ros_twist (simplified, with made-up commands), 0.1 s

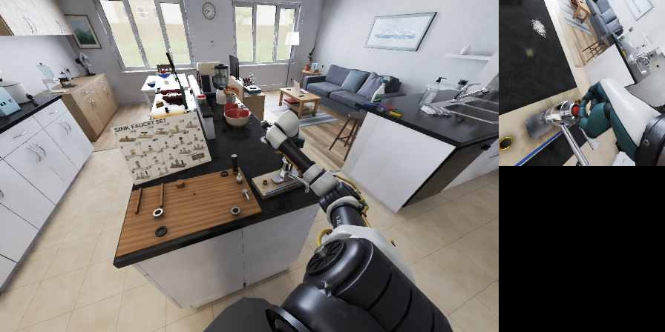R 407 -638 179, -9 -4 -99, 31 -95 1, 0, tips 18 40 105, 20 50 106, 7 44 64, -10 42 57, -22 41 51. Base. Head -42 38. Camera 56 -61 624, 58 -52 -63, -67 -74 0

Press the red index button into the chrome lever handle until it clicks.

twist: {linear: {x: 0.006, y: -0.005, z: 0.050}, angular: {x: 0.03, y: -0.02, z: 0.00}}
gripper: {position: 0.000}
thumb: {thumb_x: 0.000, thumb_y: 0.000, thumb_z: 0.000}
index: {index_x: 0.000, index_y: 0.000, index_z: 0.000}
middle: {middle_x: 0.000, middle_y: 0.000, middle_z: 0.000}
ring: {ring_x: 0.000, ring_y: 0.000, ring_z: 0.000}
little: {little_x: 0.000, little_y: 0.000, little_z: 0.000}
cmd_vel: {linear: {x: 0.000, y: 0.000}, angular: {z: 0.00}}
head: {pan: 0.00, tilt: 0.00}
